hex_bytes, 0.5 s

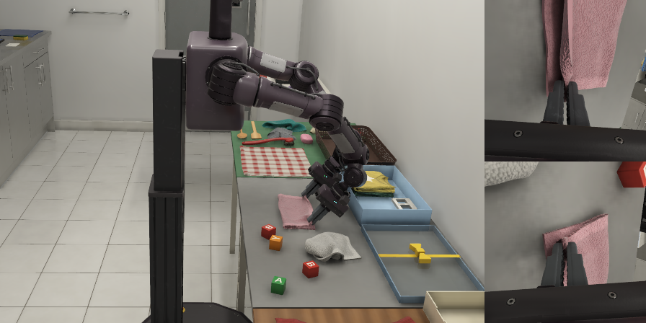R 275 878 1715, -62 79 0, -79 -62 -1, 4. L 275 877 1922, -61 79 0, -79 -61 0, 4. Base. Camera 1705, 2 37 93, 100 -4 0

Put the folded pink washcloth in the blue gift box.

7F78246D7800800800D4D80381D6D87EC80A809D4D800800800
